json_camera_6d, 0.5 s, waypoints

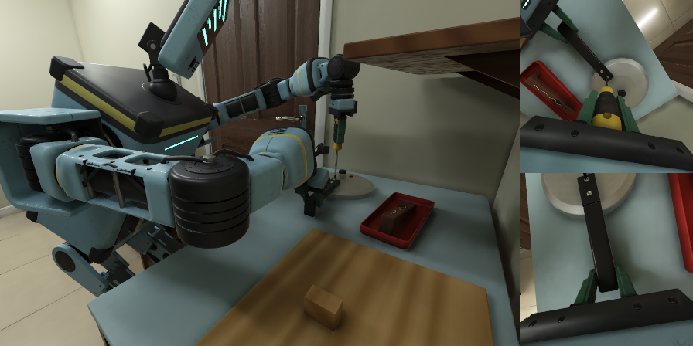R 156 81 682, 32 70 64, 78 18 -60, 32. L 253 -112 746, 4 94 34, 6 -34 94, 33. Base. Camera 349, -3 -94 -33
{"right": {"position": [0.156, 0.081, 0.682], "rotation": [0.534, -0.689, 0.489, 0.782, 0.184, -0.595], "gripper": 0.032}, "left": {"position": [0.253, -0.112, 0.746], "rotation": [-0.997, 0.023, 0.068, 0.056, -0.338, 0.939], "gripper": 0.033}, "base": [0.000, 0.000, 0.000]}

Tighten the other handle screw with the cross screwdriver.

{"right": {"position": [0.156, 0.081, 0.682], "rotation": [0.533, -0.691, 0.489, 0.783, 0.183, -0.595], "gripper": 0.000}, "left": {"position": [0.253, -0.114, 0.746], "rotation": [-0.475, 0.323, -0.819, -0.879, -0.135, 0.457], "gripper": 0.000}, "base": [0.000, 0.000, 0.001]}
